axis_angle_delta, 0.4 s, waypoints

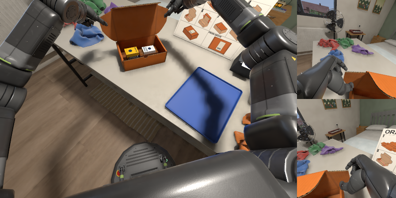R 767 -265 971, 23 67 -71, 95 -32 0, 25, tips 15 19 124, 15 75 125, 6 44 74, -10 40 66, -21 39 59. L 728 63 971, 36 -60 -71, -85 -52 1, 26, tips 15 -18 124, 15 -75 125, 6 -43 74, -10 -40 66, -22 -39 59. Base. Camera 146 -18 1245, 45 -14 -88, -22 -97 4

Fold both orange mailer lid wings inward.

right position: 0.0 0.0 0.0; gripper: 1.6; thumb: 0.0 0.7 0.0; index: 0.0 -0.8 0.0; ring: 0.0 0.0 0.0; little: 0.0 0.0 0.0
left position: 0.0 0.0 0.0; gripper: 1.6; thumb: 0.0 -0.8 0.0; index: 0.0 0.6 0.0; middle: 0.0 0.0 0.0; ring: 0.0 0.0 -0.1; little: 0.0 0.0 0.0
base: 0.0 0.0 0.0
